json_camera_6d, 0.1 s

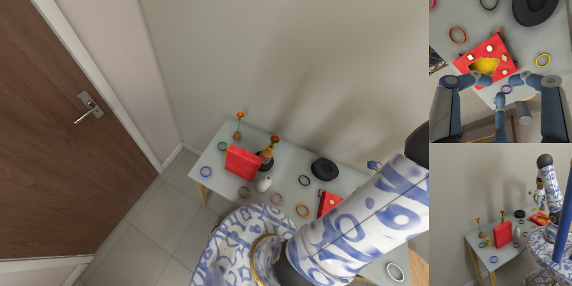R 565 200 574, 0 55 83, 100 0 0, 31, tips 0 -23 132, 20 12 133, -20 12 133. Base. Camera 767, 0 -55 -83
{"arm": {"position": [0.565, 0.200, 0.574], "rotation": [-0.004, -0.832, 0.554, 1.000, -0.003, 0.003], "gripper": 0.031, "thumb": [0.000, -0.023, 0.132], "index": [0.020, 0.012, 0.133], "middle": [-0.020, 0.012, 0.133]}, "base": [0.000, 0.000, 0.000]}

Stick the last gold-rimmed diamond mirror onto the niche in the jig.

{"done": true}
